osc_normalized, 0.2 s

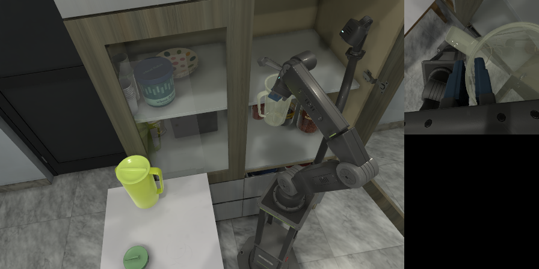R 162 -104 666, 41 -10 -90, 18 -96 19, 12. Camera -121 599 1315, 45 -49 -75, -80 -60 -8

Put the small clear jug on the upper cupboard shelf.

[0.052, -0.276, -0.003, 0.011, -0.008, -0.221, 0.91]
